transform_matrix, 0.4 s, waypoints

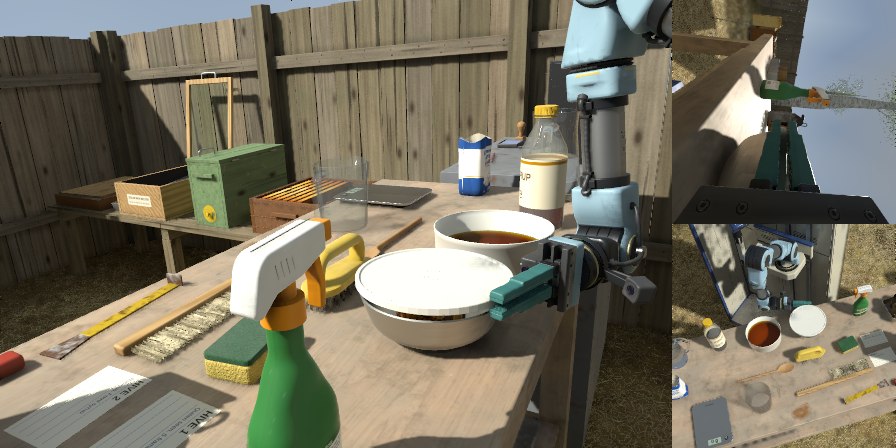R 416 -337 76, 90 43 1, -1 0 100, 8. Camera 687 107 328, -19 -94 -29, -97 22 -7
matrix: -0.427 -0.013 0.904 0.416 0.904 0.002 0.427 -0.337 -0.008 1.000 0.011 0.076; gripper: 0.008

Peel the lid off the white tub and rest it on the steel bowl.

matrix: -0.435 -0.008 0.901 0.417 0.900 0.006 0.435 -0.336 -0.009 1.000 0.004 0.063; gripper: 0.026
